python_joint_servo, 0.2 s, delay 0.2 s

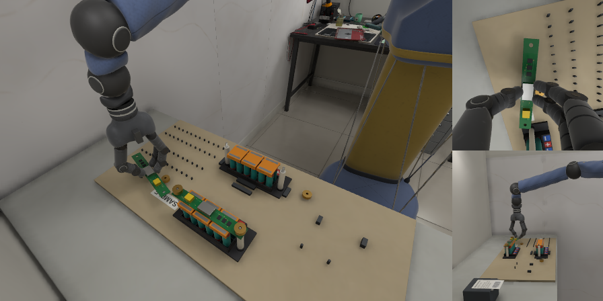R joints 97 50 -120 51 -72 19 -63, 876 -729 78, 0 0 -100, -92 39 0, 18, tips 0 -20 176, 15 20 178, -15 20 178. Torso joints 713. Base. Camera 1147 -312 529, -64 -37 -67, -46 88 -5
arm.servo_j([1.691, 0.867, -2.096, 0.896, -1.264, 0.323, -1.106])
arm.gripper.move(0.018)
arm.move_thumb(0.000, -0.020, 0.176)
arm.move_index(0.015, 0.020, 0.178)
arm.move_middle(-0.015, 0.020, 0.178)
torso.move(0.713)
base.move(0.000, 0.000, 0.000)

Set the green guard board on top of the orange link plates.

arm.servo_j([1.745, 0.920, -2.047, 1.037, -1.333, 0.265, -0.726])
arm.gripper.move(0.003)
arm.move_thumb(0.000, -0.015, 0.174)
arm.move_index(0.015, 0.015, 0.177)
arm.move_middle(-0.015, 0.015, 0.176)
